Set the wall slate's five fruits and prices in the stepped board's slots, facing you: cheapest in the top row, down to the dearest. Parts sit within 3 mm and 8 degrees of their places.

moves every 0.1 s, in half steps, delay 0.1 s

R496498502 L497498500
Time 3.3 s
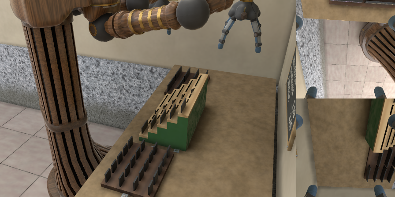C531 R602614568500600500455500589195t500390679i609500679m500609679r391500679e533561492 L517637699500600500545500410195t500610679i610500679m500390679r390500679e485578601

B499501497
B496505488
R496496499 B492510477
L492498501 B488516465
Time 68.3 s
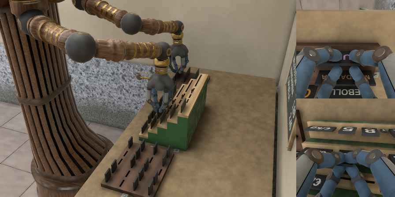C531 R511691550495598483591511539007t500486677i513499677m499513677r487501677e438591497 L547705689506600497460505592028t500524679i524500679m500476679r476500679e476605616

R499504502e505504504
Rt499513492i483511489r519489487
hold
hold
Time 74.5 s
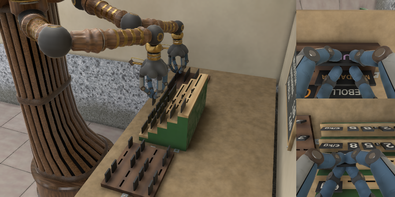C531 R507667549499600499592501539006t500487677i512498676m499513676r487501677e425580489 L547705689506600497460505592028t500524679i524500679m500476679r476500679e476606616

R564490588500500500500i480508486m504477485r524491483e589510562
R572500579e585510567
R575514566
R573526553
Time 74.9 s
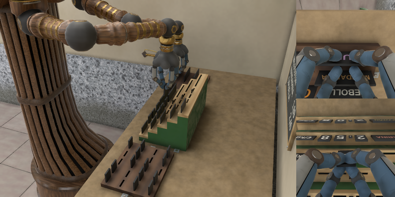C531 R523667566498600499592502539006t500487677i512498676m499513677r487501677e443582502 L547705689506600497460505592028t500524679i524500679m500476679r476500679e476606616

R552538535i479509486m505477484r525490482
R530546518
R512540505
R500528500e506518505
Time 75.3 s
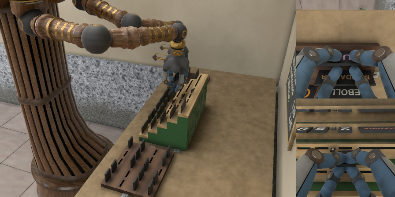C531 R531676571498600499592502539006t500487677i512498676m499513676r487501677e450589509 L548705689506600497460505592028t500524679i524500679m500476679r476500679e476606616

R497512497t499516489i480510486r525489482e503506503
R497502500
hold
Rt499517489i479511485r526488481
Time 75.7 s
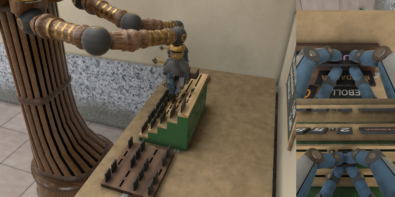C531 R531678571499600499592501539006t500487676i512498676m499513676r487501677e450589509 L547705689506600497460505592028t500524679i524500679m500476679r476500679e476605616

Rt499517489i478511485m506475483
Rt499518489r527488480
hold
R497498500
Rt499517489m506476484r526487481
Rt499516489i479512486m506477484
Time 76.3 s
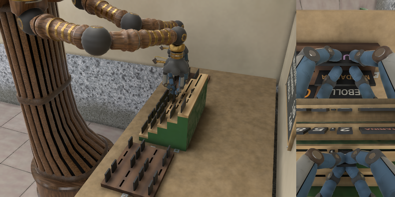C531 R531678570499600499592501539006t500487677i512498676m499512676r487501677e450589509 L547705689506600497460505592028t500524679i524500679m500476679r476500679e476605616

hold
Rt499516490i480512487m507478485r525486482
R497500503
R497504500503502497500t499516490
R496506499
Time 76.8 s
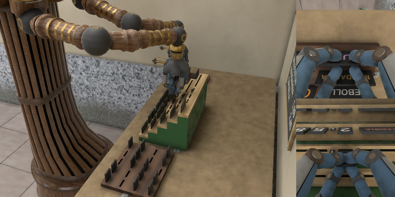C531 R531679570500600500592500538006t500486677i512498676m499513676r487501677e449590508 L547705689506600497460505592028t500524679i524500679m500476679r476500679e476605616

R496508499501500498500
R499510502t499516490i481513487
R500510503
R500510503
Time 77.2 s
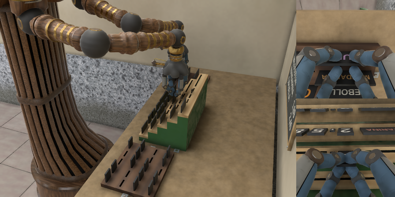C531 R531681570500600501592499538006t500486677i512498676m499513676r487501677e449592507 L547705689506600497460505592028t500524679i524500679m500476679r476500679e476605616

R499508502t499516490i481514487m508479486r524486482
R496506502t499516490
Rt499516490
R499500502t499516490
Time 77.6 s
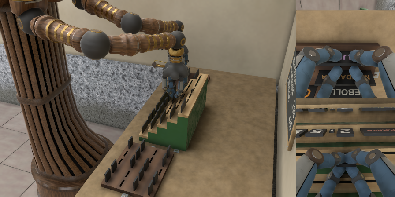C531 R531683570501600501592499538007t500486677i512498676m499513677r487501677e448592507 L547705689506600497460505592028t500524679i524500679m500476679r476500679e476605616

Rt499516489
Rt499516489
Rt499508495i490504494m504489493r513496492 L499500502t500495500i496500500m500504500r505500500
R497498503t500500501i499500500m500499500r501500500 L499502502
Rt500499500i501500500m500501500r499500500 L500504500t500495500i495500500m500505500r505500500
